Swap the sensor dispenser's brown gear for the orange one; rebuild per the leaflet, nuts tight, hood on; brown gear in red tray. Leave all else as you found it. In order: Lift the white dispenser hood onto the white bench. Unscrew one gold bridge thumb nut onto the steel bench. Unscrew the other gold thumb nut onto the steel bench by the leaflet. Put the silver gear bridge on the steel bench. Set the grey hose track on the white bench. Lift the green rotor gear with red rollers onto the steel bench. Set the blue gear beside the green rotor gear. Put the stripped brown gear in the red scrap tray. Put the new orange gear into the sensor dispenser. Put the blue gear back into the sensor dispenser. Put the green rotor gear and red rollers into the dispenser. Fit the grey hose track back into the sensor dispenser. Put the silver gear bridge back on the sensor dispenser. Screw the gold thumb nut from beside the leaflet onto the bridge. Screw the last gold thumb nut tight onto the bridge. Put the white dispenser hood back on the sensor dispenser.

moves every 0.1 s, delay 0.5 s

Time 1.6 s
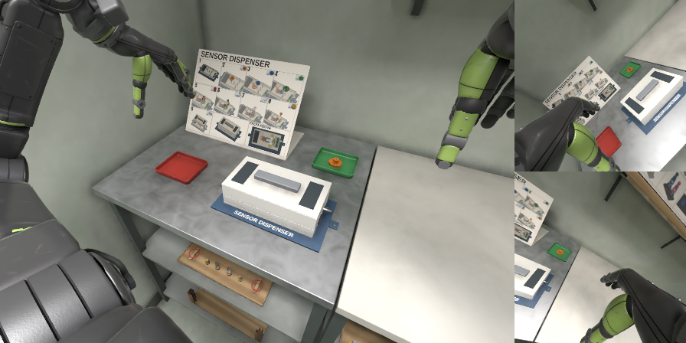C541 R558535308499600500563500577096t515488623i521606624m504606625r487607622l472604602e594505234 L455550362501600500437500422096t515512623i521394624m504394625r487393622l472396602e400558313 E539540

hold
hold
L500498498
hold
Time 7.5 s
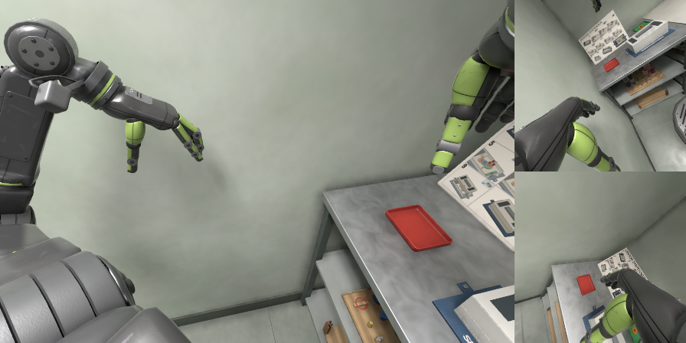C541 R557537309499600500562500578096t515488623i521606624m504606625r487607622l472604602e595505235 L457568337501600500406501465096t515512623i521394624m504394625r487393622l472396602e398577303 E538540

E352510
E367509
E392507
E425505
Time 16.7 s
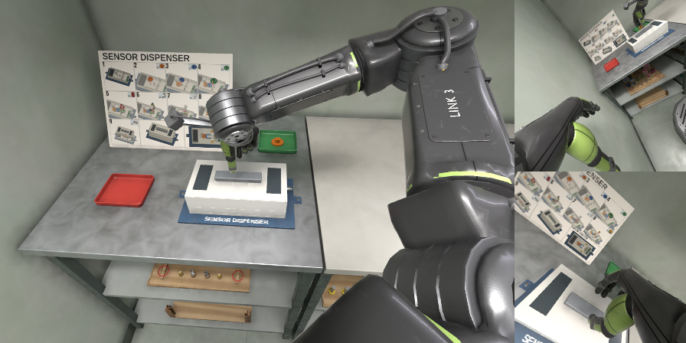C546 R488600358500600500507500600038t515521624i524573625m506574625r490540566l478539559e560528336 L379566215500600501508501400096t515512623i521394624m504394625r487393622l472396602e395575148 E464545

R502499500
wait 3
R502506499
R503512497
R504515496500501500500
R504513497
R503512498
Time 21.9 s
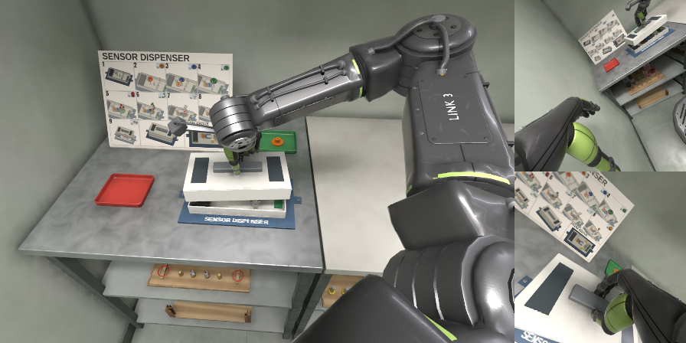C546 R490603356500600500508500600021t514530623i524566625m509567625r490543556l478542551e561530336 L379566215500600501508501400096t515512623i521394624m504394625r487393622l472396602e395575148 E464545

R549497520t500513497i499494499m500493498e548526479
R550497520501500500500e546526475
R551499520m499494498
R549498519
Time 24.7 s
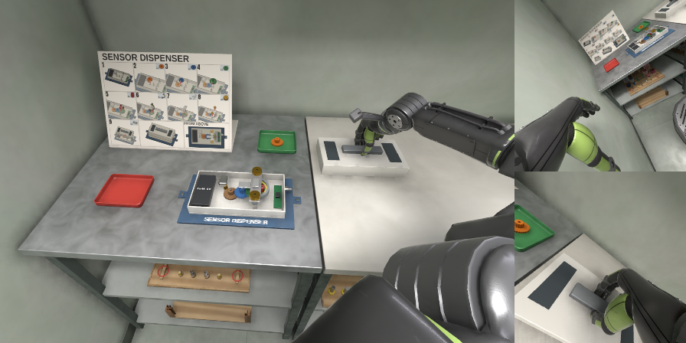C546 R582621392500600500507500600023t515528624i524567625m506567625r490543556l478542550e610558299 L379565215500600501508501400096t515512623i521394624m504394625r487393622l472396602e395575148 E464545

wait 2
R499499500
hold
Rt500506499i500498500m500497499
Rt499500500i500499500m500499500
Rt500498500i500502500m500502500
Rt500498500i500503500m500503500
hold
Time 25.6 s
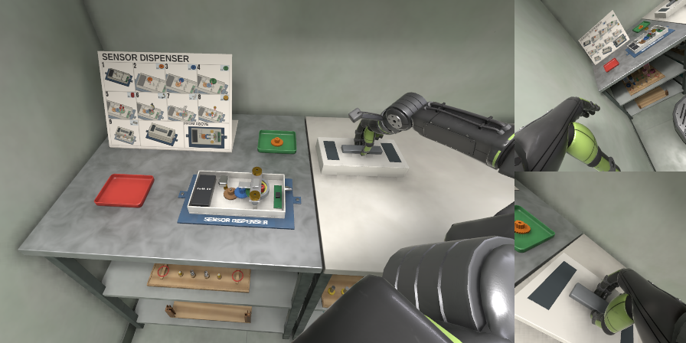C546 R582621392500600500507500600023t514528623i524567625m506567625r490543556l478542550e610558300 L379566215500600501508501400096t515512623i521394624m504394625r487393622l472396602e395575148 E464545

Ri500501500m500501500
R500497500
R500493500t500499500m500501500r500499502l500499501
R499489500
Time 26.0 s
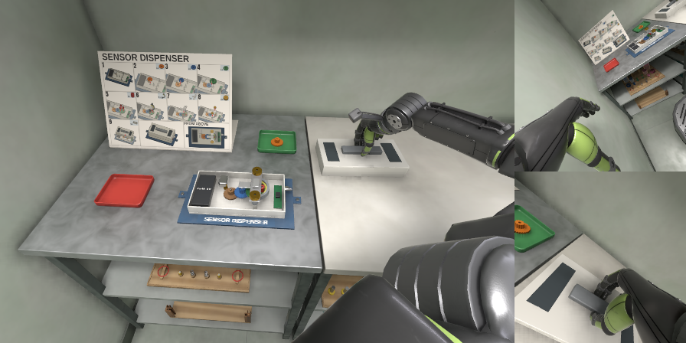C546 R582621392500600500507500600027t514526624i524568625m506569626r490543556l478542550e610558300 L379566215500600501508501400096t515512623i521394624m504394625r487393622l472396602e395575148 E464545

R499486500t501498500r500498506l501498505
R495482497500502500500i500501500r500500504l501499504
R487477492500504500500m501500500r500499503l501498504
R474480485500507500500r500500502l500499504
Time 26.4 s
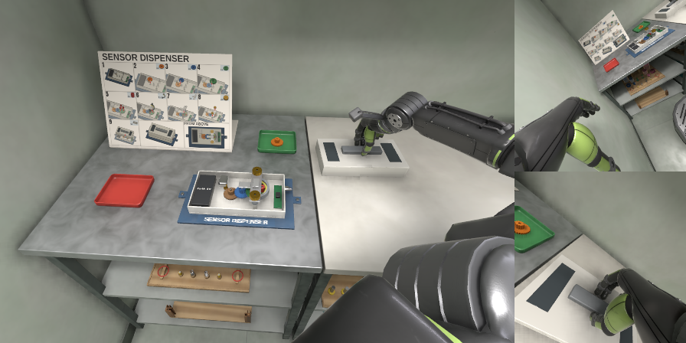C546 R582620392500600500507500600030t514525624i524570625m506570626r490543556l478542550e610558299 L379566215500600501508501400096t515512623i521394624m504394625r487393622l472396602e395575148 E464545

R461490478500511500500l500500504
R454498474499513500500r500500502
R452501472499514500500r500500502
R452502472499514500500t500499501r500500502
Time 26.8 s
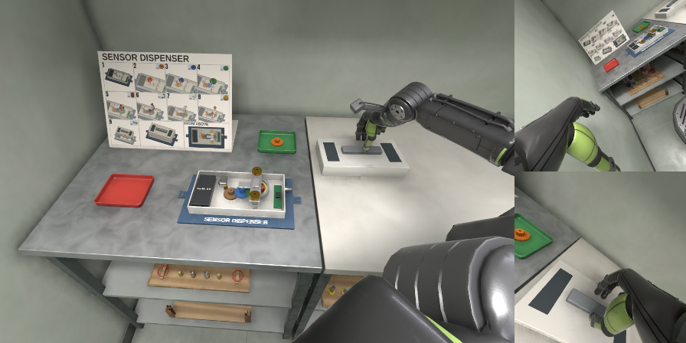C546 R580613391500600500509500600032t515524624i524570625m506571626r490541561l479540555e611558299 L379566215500600501508501400096t515512623i521394624m504394625r487393622l472396602e395575148 E464545

R452501472499514500500r500500502
R453501473499514501500
R452501472499514501500r500499501
R452501472498514500500
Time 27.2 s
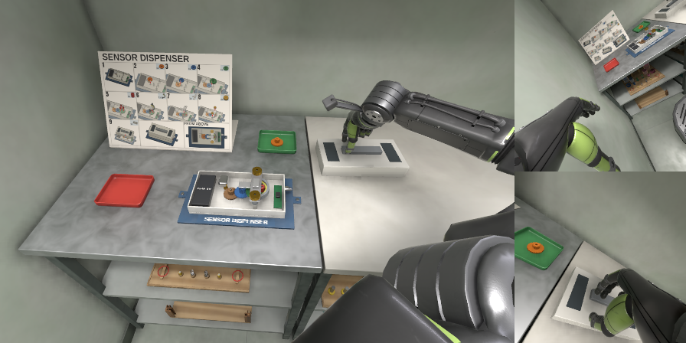C546 R564609382500600501526499597032t515524624i524571625m507571626r490541563l478539559e610556301 L379566215500600501508501400096t515512623i521394624m504394625r487393622l472396602e395575149 E464545

R452501472498514500500
R452501472499514501500e448482535
R452500472499514501500e442483531
R453499472499514500500e438484526
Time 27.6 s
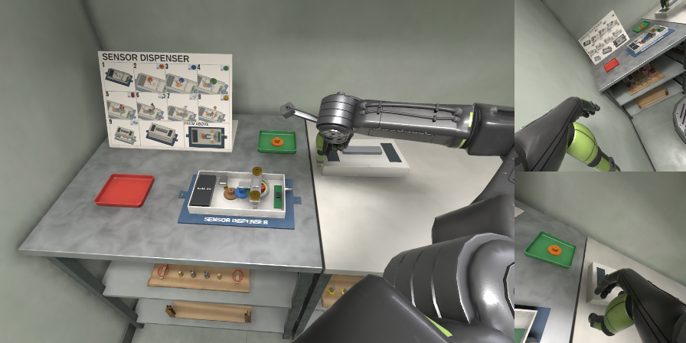C546 R543610370500600501546499589033t515522625i524571625m507571626r490541566l479539559e602550313 L379566215500600501508501400096t515512623i521394624m504394625r487393622l472396602e395575149 E464545

R453500472499514500500e436490521
R460500476499513500500e445496514
R470501482499510501500
R482501489499506501500
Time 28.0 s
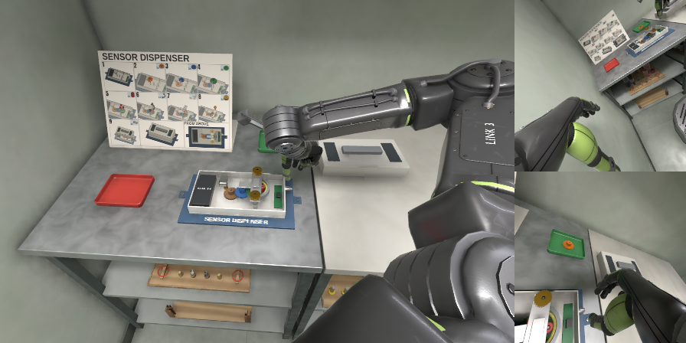C546 R522610358500600501563499578033t515522625i524571625m507571626r490540566l479539559e582542329 L379565215500600500508500400096t515512623i521394624m504394625r487393622l472396602e395575148 E464545

hold
hold
R502499500
hold
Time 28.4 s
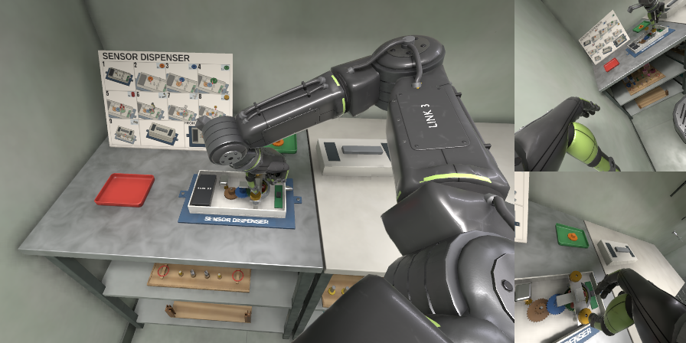C546 R505610348501600501576499565033t515522625i524571625m507571626r490540566l479539559e556538339 L379565215500600501508501400096t515512623i521394624m504394625r487393622l472396602e395575149 E464545

hold
hold
hold
R502500501
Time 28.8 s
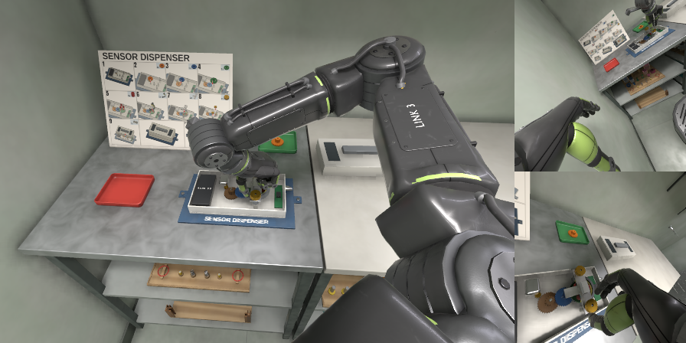C546 R500610345500600500579500561033t515522625i524571625m507571626r490540566l479539559e550538340 L379565215500600501508501400096t515512623i521394624m504394625r487393622l472396602e395575149 E464545

R503500501
hold
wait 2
R500506500
R499512500
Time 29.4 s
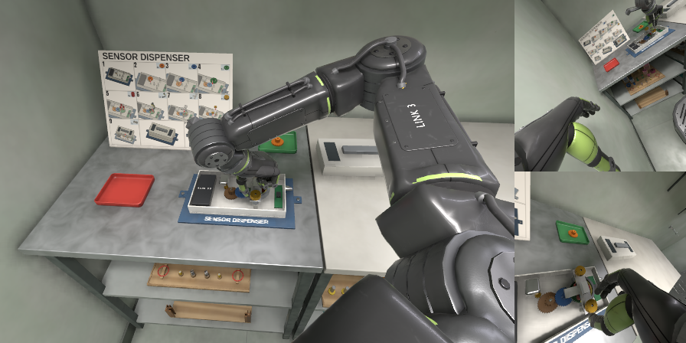C546 R501610345500600500579500561033t515522625i524571625m507571626r490540566l479539559e550538339 L379565215500600501508501400096t515512623i521394624m504394625r487393622l472396602e395575149 E464545

R500513500
R501510501
R501506500
hold
R501499500
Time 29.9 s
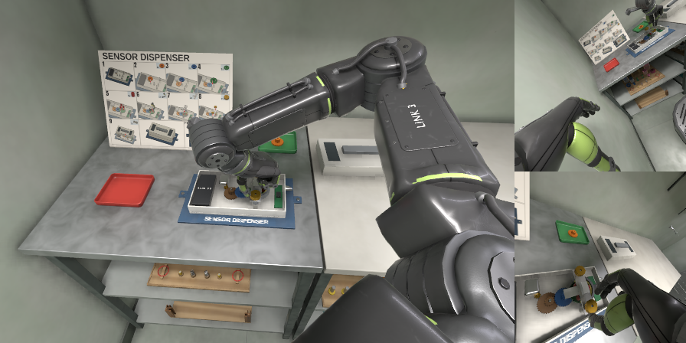C546 R501610345500600500579500561033t515522625i524571625m507571626r490540566l479539559e550539340 L379565215500600501508501400096t515512623i521394624m504394625r487393622l472396602e395575149 E464545

hold
Rt500506500i500495500m500494500
hold
Rt500506500i500495500m500494500
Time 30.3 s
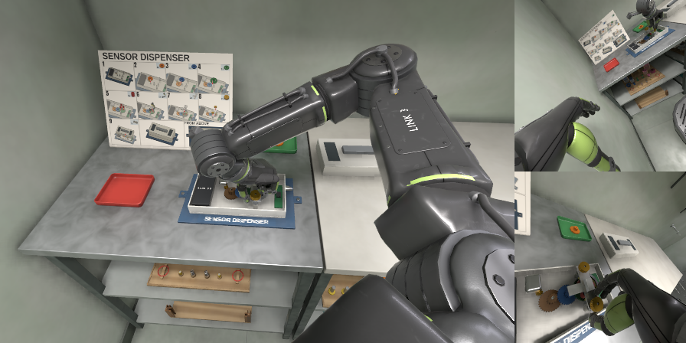C546 R501616345500600500579500561033t515522625i524571625m507571626r490540566l479539559e549541340 L379565215500600501508501400096t515512623i521394624m504394625r487393622l472396602e395575148 E464545

Rt500506500i500495500m500494500
Ri500495500m500497500
Rt500502499i500499500
Rt500507498i499498499m500496498
Rt501511496i499496498m499494497r500500497l500500498
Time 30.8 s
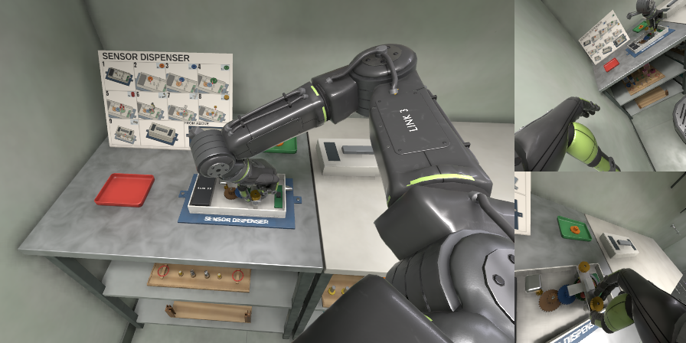C546 R500616345500600500579500561025t515527625i524567625m507567626r490540566l479539559e549541340 L379565215500600501508501400096t515512623i521394624m504394625r487393622l472396602e395575149 E464545

R501500500500496500500t501514496i499495498m499493497l501500497
R501499500501478500500r500500497
R501499500501460500500t501512497i499495499r500500497l501501498e524492496
R501499500501451501500r500500497l500500498
R501498500500448501500r500500497l500500498
R501499500500449500500
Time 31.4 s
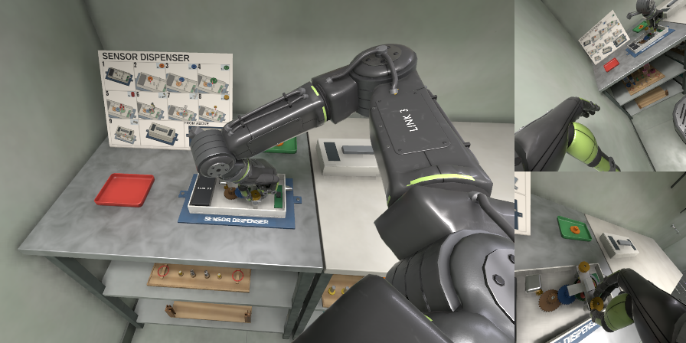C546 R500616345500600500579500562019t515530624i524564625m506564626r490540564l479539558e549541340 L379565215500600501508501400096t515512623i521394624m504394625r487393622l472396602e395575148 E464545

R501499500501449500500t500512497r500501497l500501498e557512479
R501498500501448500500e558518473
R501498501501449501500
R500498501501455501500t499512497r499501499l500501498
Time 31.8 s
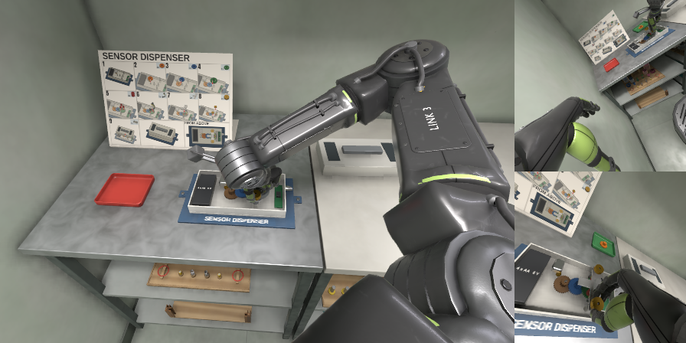C545 R500616345500600500531500595018t516530624i524564625m506563625r491540561l479540555e559539338 L379565215500600501508501400096t515512623i521394624m504394625r487393622l472396602e395575149 E464545

R500498501501461501500
R500498501500463500500
R500498501500467500500t498512496r500501499
R500498502500469501500
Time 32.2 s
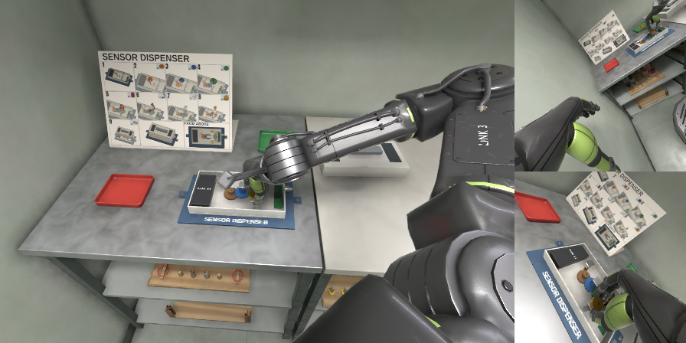C546 R500616345501600500455501589018t516530625i524564625m506563625r491541558l479541553e582544329 L379566215500600501508501400096t515512623i521394624m504394625r487393622l472396602e395575148 E464545

R500498502500469501500
R500498502501468500500
R499498502500467500500
R499498502500466500500
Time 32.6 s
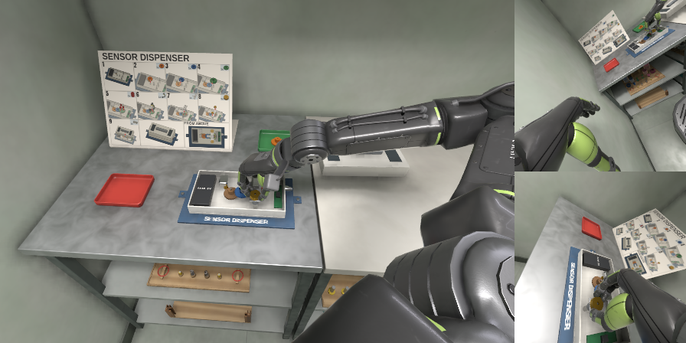C546 R501616345501600500413501549018t516530625i524564625m506563626r490541557l478542551e593547322 L379565215500600501508501400096t515512623i521394624m504394625r487393622l472396602e395575149 E464545

R499498501500461500500
R499498501500456499500
R499498501500452499500
R498498501500450499500t497510497i499493498r500501499
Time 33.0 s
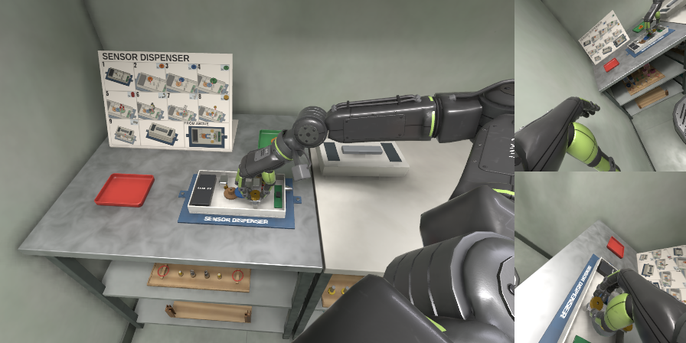C545 R501616345500600501400500503018t516531624i524564625m506563626r490542556l478542551e593546322 L379565215500600501508501400096t515512623i521394624m504394625r487393622l472396602e395575149 E464545

R498498500499449499500e454499521
R499499500499448499500
R499499499500447499500
R499499499500448499500e456497511
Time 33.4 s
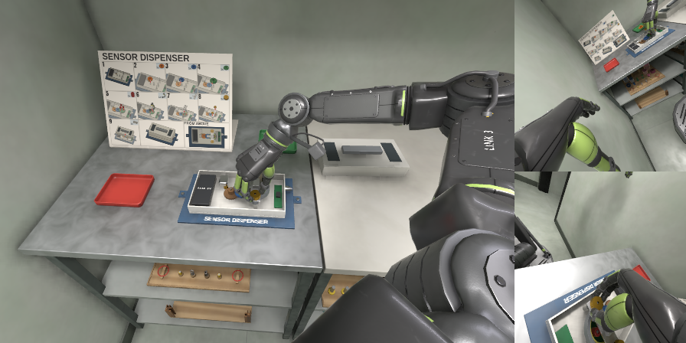C546 R501616345500600501416501446018t516531624i524565626m506564626r490542556l478542551e584546328 L379565215500600501508501400096t515512623i521394624m504394625r487393622l472396602e395575149 E464545

R499499499500448499500
R499499499501449499500
R499499499501456498500e471496503
R499499499500466498500
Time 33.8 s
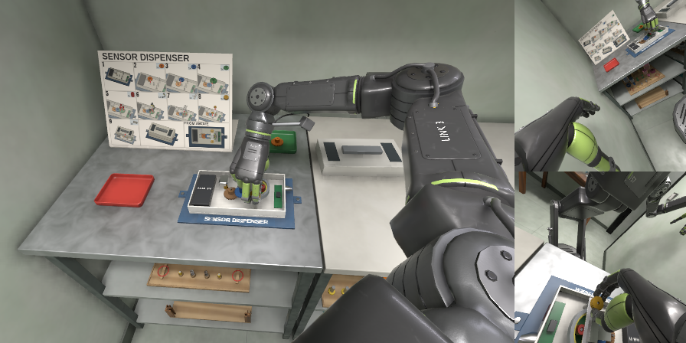C546 R501616345500600500468500405018t515531624i524564625m506564626r490543556l478542551e567547337 L379565215500600501508501400096t515512623i521394624m504394625r487393622l472396602e395575149 E464545

R500498499500480499500
R500499499500492499500
R500499499
hold
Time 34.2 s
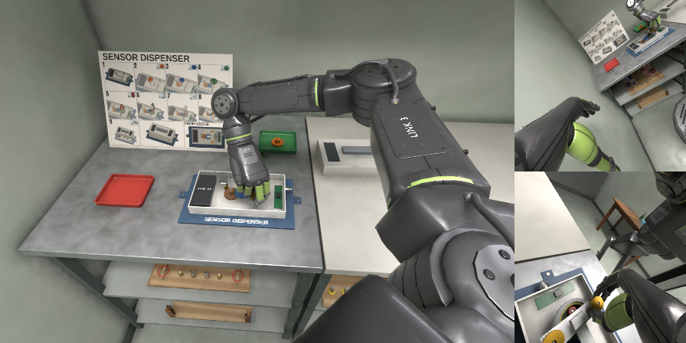C546 R501616345499600500550501413018t514531624i524564625m506564626r490543556l478542551e551546340 L379566215500600501508501400096t515512623i521394624m504394625r487393622l472396602e395575148 E464545

Rt499510498i499495499
R500499499500502500500t500504499i500498499m500497499
R500499499500505500500t500499500i500501500m500501500
R500499499500520500500t500498500i500503500m500503500
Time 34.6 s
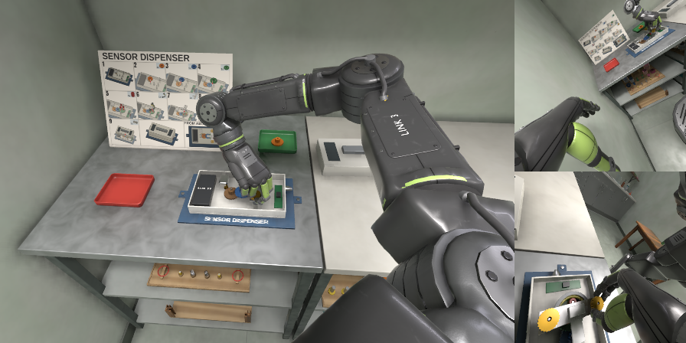C546 R501616345500600500570500429018t514531624i524564625m506564626r490543556l478542551e546545340 L379565215500600501508501400096t515512623i521394624m504394625r487393622l472396602e395575148 E464545

R500499499500538500500t500496500i500504500m500504500e519502498
R501499500499548501500i500503500m500504500
R502499501499550501500t500497500r500500501e533501495
R503499500499550501500r500499502l501498503
R503498500499551500500t502498500r500497503l501497503
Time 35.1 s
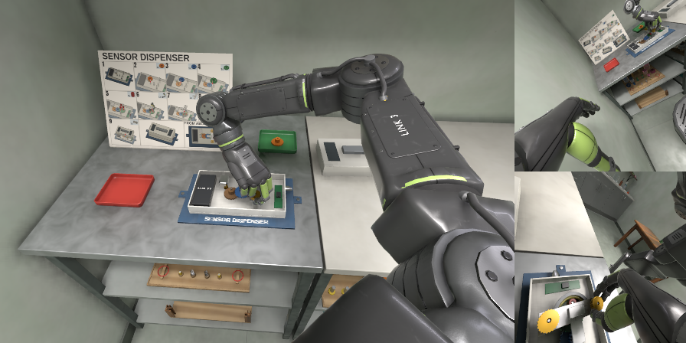C546 R500616345500600500567500426020t514530624i524565625m506565626r490543556l478542551e546545340 L379565215500600501508501400096t515512623i521394624m504394625r487393622l472396602e395575148 E464545

R504499500499551500500t507498501r500497503e544502486
R506499500499552500500t511497501r500500502l500500502e546498482
R508500499499552500500t514496502r500500502e546500479
R503499500500551501500t504498500l500500501e541501478
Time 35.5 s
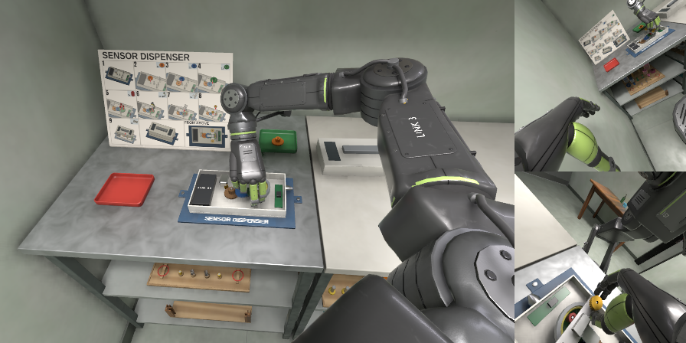C546 R500616345500600500509500400028t513526624i524569625m506569626r490543556l478542551e557546339 L379565215500600501508501400096t515512623i521394624m504394625r487393622l472396602e395575148 E464545

R501499500500547501500t499500500i499500500r500500502l500500502
R500498499500542501500r500500502
R500499499500539501500t498500500r500500502
R500499499500536501500r500500502l500500502
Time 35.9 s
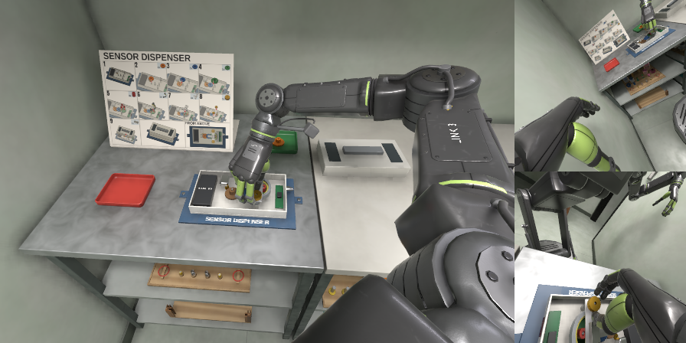C546 R501616345501600500438500422028t514526624i524569625m506570626r490540560l479539554e575547334 L379566215500600501508501400096t515512623i521394624m504394625r487393622l472396602e396575148 E464545

R500499499499533501500r500500502
R500500499499533501500r500500502
R500500499499534500500r500500502l501500502
R500499499499535500500
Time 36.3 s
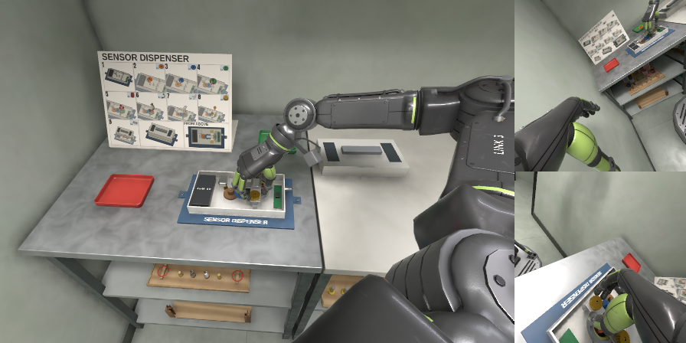C546 R500616345501600500402501481030t516524624i524569625m506570626r490540562l478539556e589547325 L379566215500600501508501400096t515512623i521394624m504394625r487393622l472396602e395575148 E464545

R500499500500536500500
R500500501500539500500
R499500501500543500500
R499500501500547500500
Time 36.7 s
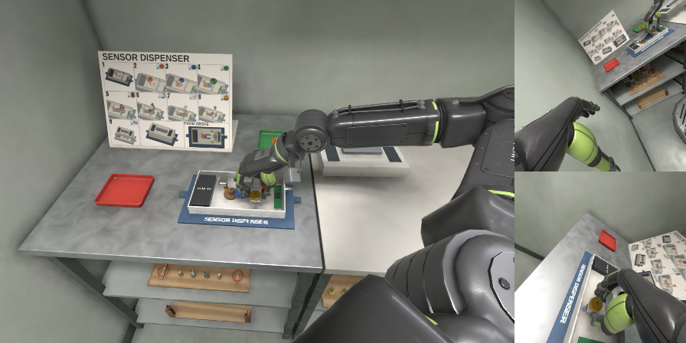C546 R500616345500600500405500532030t515524624i523569625m506570626r490540564l478539558e594548321 L379566215500600501508501400096t515512623i521394624m504394625r487393622l472396602e395575149 E464545

R500501501499549500500
R501501501499550500500m500501500e449501524
R501502501499551499500
R501501501499552499500m501502500e449503518
